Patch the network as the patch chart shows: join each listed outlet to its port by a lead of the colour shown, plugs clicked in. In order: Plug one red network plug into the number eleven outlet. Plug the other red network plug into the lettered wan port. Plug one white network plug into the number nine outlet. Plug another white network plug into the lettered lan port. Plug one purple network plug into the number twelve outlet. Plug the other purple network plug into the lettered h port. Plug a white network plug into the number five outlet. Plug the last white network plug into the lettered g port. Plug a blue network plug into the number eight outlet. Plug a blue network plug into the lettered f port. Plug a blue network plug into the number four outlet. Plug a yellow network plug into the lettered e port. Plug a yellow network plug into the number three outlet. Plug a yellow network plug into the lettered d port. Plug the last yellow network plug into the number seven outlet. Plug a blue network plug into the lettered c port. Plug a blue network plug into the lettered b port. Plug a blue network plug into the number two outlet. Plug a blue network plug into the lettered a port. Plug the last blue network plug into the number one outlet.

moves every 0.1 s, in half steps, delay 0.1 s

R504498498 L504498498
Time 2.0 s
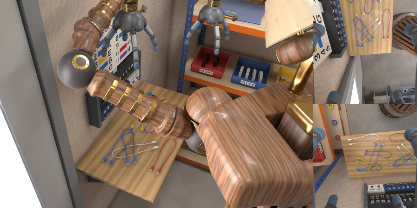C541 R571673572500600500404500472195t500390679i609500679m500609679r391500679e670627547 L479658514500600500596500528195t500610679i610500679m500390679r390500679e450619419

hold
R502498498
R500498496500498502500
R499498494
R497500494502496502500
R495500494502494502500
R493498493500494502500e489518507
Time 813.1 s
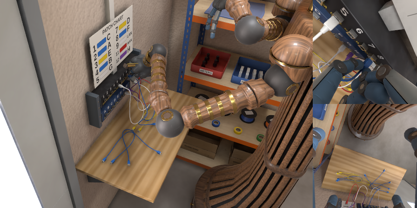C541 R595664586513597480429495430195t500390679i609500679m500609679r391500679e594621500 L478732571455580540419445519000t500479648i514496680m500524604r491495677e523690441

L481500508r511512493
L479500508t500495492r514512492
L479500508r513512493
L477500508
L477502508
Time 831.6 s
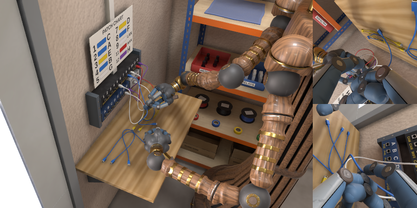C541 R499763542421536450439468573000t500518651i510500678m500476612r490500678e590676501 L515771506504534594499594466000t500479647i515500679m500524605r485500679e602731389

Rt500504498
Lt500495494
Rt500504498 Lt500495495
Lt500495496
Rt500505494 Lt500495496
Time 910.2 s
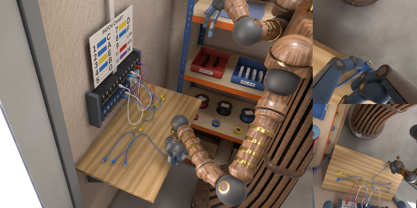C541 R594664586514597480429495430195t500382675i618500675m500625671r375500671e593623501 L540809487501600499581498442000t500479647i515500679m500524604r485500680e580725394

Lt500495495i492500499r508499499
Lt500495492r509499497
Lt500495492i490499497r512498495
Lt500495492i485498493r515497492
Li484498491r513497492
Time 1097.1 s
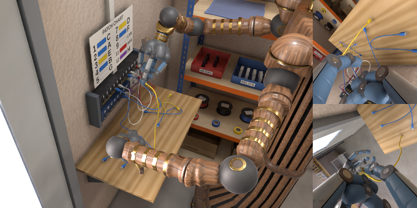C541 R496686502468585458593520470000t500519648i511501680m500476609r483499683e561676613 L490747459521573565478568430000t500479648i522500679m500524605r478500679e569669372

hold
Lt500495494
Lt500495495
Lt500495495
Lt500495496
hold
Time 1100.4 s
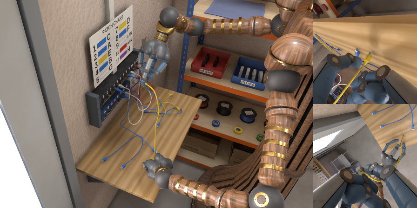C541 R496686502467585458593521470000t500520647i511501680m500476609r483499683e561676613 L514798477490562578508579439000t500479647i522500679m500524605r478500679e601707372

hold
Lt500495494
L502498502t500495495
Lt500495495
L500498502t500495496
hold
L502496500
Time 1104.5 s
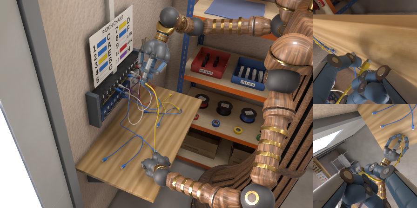C541 R496686502467585458593521470000t500520647i511501680m500476609r483499683e561676613 L512804484488561579513579440000t500479649i522500679m500524605r478500679e597713377

hold
Lt500495492
Lt500495493
hold
Lt500495494
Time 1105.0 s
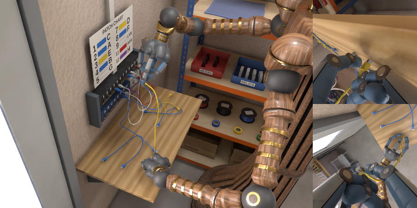C541 R496686502467585458593521470000t500519648i511501680m500476609r483499683e561676613 L512805485489559580512581442000t500479647i522500679m500524605r478500679e598715378

Lt500495495
Lt500495495i492500499r508500499
Lt500495496
Li492500499r508500499
Li492500499r508500499
Lt500495492i492500499r508500499
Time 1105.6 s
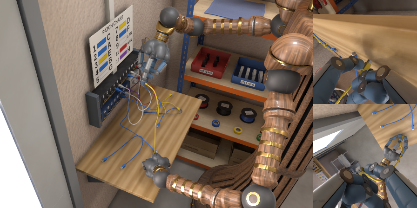C541 R496686502467585458593521470000t500520648i511501680m500476609r483499683e561676613 L512805485489559580512581442000t500479649i515500678m500524605r485500678e598715378

hold
Lt500495492i492500499r508501499
Li491500497r509501497
Li488500495r512501495
Lt500495495i484500491r517500491
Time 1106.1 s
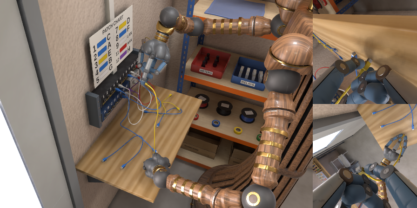C541 R496686502467585458593521470000t500519648i511501680m500476609r483499683e561676613 L512805484489559580512581442000t500479647i513500682m500524605r487500681e598715378

hold
hold
Lt500495494i494500496r505499496
Lt500495492
Lt500495492i493500495
Lt500495492i489500494r510499494
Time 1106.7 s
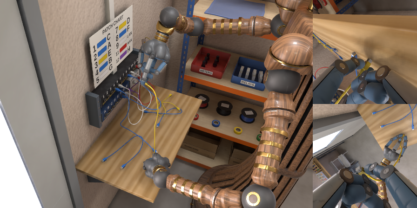C541 R496686502467585458593521470000t500520648i511501680m500476609r483499683e561676613 L512805485489559580512581442000t500479647i514500681m500524605r487500681e598715378

Li486500492r515499492
Lt500495494i484501490r516499490
hold
hold
Lt500495495i490500495r510501495
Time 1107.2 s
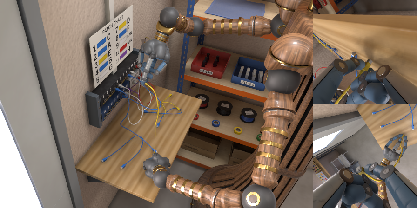C541 R496686502467585458593521470000t500519648i511501680m500476609r483499683e561676613 L512805485489559580512581442000t500479646i513500680m500524604r487499680e598715378

Lt500495496i486500493r513502494
Lt500495495
Lt500495492i485500492
Li484500491r516501492
Li484499490r517500490
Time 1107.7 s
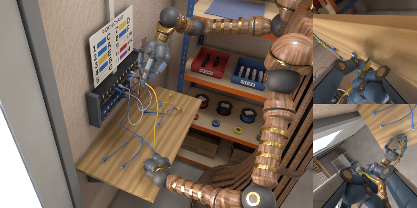C541 R496686502467585458593521470000t500520648i511501680m500476609r483499683e561676613 L512805485489559580512581442000t500479647i513500680m500524605r487501680e598715378

hold
hold
hold
hold
hold
L498490504500504502500
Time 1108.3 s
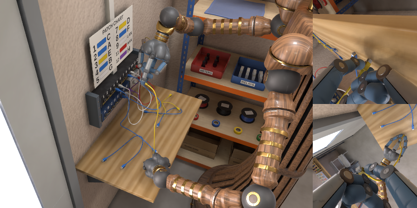C541 R496686502467585458593521470000t500520647i511501680m500476609r483499683e561676613 L512805485489559580512581442000t500479646i513500680m500525604r487501680e598715378

L497482508500508502500
L493476511498514504500
L489468515499518508500
L484458520499524510500
L482450522499528512500
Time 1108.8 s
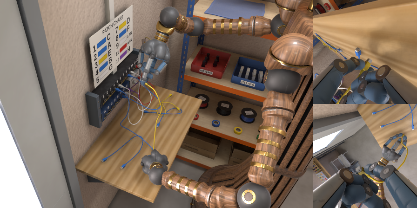C541 R496686502467585458593521470000t500520648i511501680m500476609r483499683e561676613 L510801486494559580505581441000t500479646i513500680m500524605r487501680e593713378

L480444526501530514500e447486515
L483442530501530516500e449486517
L489442531500526520500e459484510
L493442535498520524500e470482503
L497442538498514528500e484482497
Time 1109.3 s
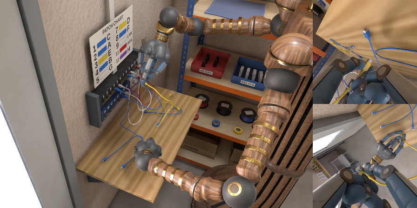C541 R496686502467585458593521470000t500520647i511501680m500476609r483499683e561676613 L505785494508560580476579443000t500479646i513500680m500525604r487501680e580707380

L502442540501510530500e495486494
L506444542503504532500
L510444545503502536500
L512444545501500536500
L510446543501500536500
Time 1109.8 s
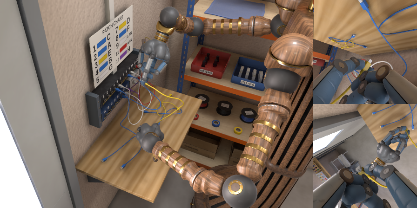C541 R496686502468585458593521470000t500520648i511501680m500476609r483499683e561676613 L504770505496561579449567446000t500479646i513500680m500524605r487501680e579702378

L510450543503500536500e508500497
L510456543505500536500e514514501
L506464540507500536500
L501474538509500535500
L497486534511500535500
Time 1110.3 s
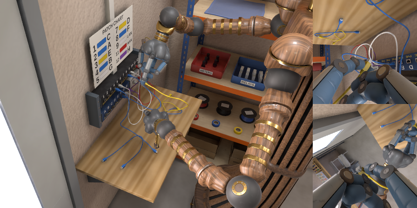C541 R496686502468585458593521470000t500520647i511501680m500476609r483499683e561676613 L505757517477554581429547448000t500479646i513500680m500525604r487501680e582701376

L497494530513500535500
L495502529515500535500e511532515
L492508527515500533500e485504509
L492510523514500527500e450470504
L492510519512500523500e414430502
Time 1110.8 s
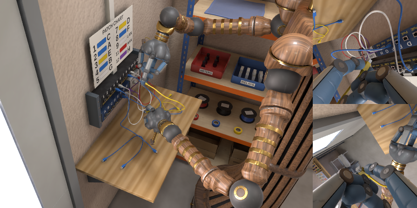C541 R496686502467585458593521470000t500520648i511501680m500476609r483499683e561676613 L502755525463533587416527453000t500479646i513500680m500524605r487501680e586711380

L489510515510498523500e409430510
L490506523512500527500e426464525
L486508525513500529500
L484506527512500527500
L478506526510500523500
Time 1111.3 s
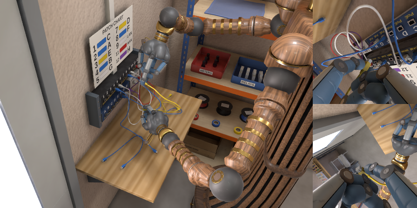C541 R496686502468585458593521470000t500520647i511501680m500476609r483499683e561676613 L498758531457513589411511456000t500479646i513500680m500525604r487501680e567700384

L470504527508500519500
L466504527505498514500
L460504526503498510500
L456500524503498508500e471514537
L458500524500498504500
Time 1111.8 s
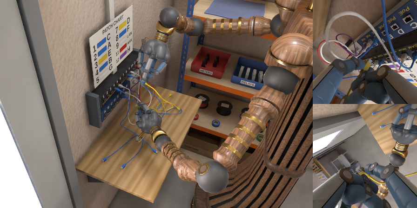C541 R496686502467585458593521470000t500520648i511501680m500476609r483499683e561676613 L489759538456500590410499456000t500479646i513500680m500524605r487501680e558705394

L460500522500498502500
L463498517500498502500
L465498515500498502500
L469498513
L473498510
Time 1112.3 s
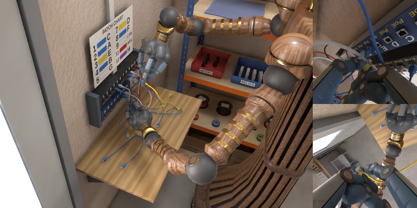C541 R496686502467585458593521470000t500520647i511501680m500476609r483499683e561676613 L477759543456497590410497456000t500479646i513500680m500525604r487501680e551705402

L479498510
L485498507
L488498505
L492496505
L498496504
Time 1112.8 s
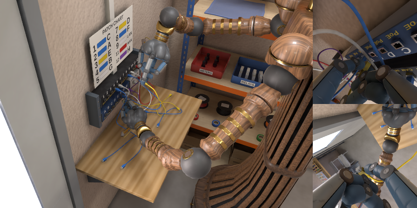C541 R496686502467585458593521470000t500520648i511501680m500476609r483499683e561676613 L471760545455497589411497455000t500479646i513500680m500524605r487501680e546704407

hold
hold
hold
hold
hold
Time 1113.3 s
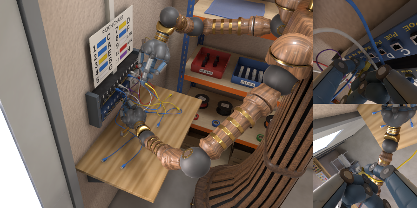C541 R496686502467585458593521470000t500520647i511501680m500476609r483499683e561676613 L470759545455497589411497455000t500479646i513500680m500525604r487501680e546704407

hold
hold
hold
hold
hold
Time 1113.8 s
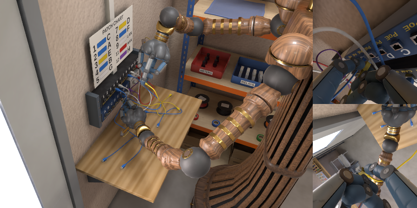C541 R496686502467585458593521470000t500520648i511501680m500476609r483499683e561676613 L470759545455497589411497455000t500479646i513500680m500524605r487501680e546704407

hold
hold
hold
hold
hold
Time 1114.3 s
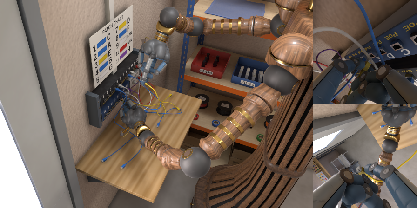C541 R496686502467585458593521470000t500520647i511501680m500476609r483499683e561676613 L470759545455497589411497455000t500479646i513500680m500525604r487501680e546704407

hold
L500498504500496500500
L497496508500492500500
L497496510500492498500e519534506
L495496507502492498500
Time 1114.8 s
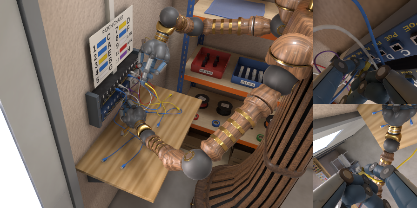C541 R496686502468585458593521470000t500520648i511501680m500476609r483499683e561676613 L469759546452498588412497452000t500479646i513500680m500524605r487501680e548707407

hold
hold
hold
hold
hold
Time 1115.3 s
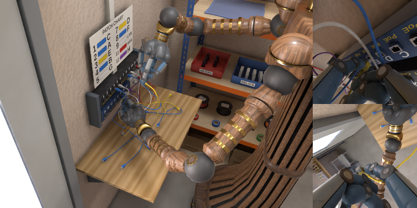C541 R496686502467585458593521470000t500520647i511501680m500476609r483499683e561676613 L468759547450497586414498450000t500479646i513500680m500525604r487501680e551711407

hold
L502496502498506496500
L500496502497512490500
L498494502497510488500
L498494502499504488500
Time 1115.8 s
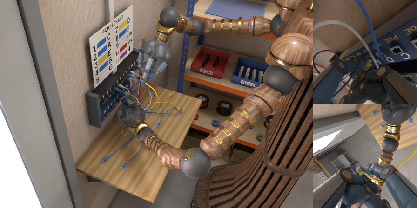C541 R496686502467585458593521470000t500520648i511501680m500476608r483499683e561676613 L468759547454501589411502454000t500479646i513500680m500524605r487501680e547705407

L500494502499500492500
L502496502
L502496502
hold
L502496502500500502500
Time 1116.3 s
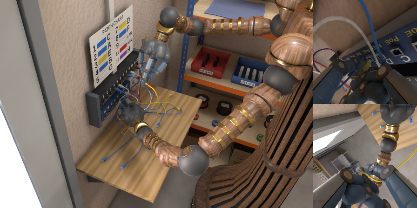C541 R496686502467585458593521470000t500520647i511501680m500476609r483499683e561676613 L467758547455503589411506455000t500479646i513499680m500525604r487500680e545702407

L502496504500500504500
L503498506501500506500
L505500506501500508500
hold
hold
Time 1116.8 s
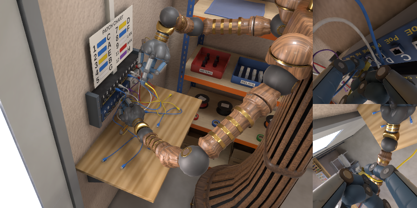C541 R496686502467585458593521470000t500520648i511501680m500476608r483499683e561676613 L468759548455500589411502455000t500479646i513499680m500524605r487501680e545703408

hold
hold
hold
hold
hold
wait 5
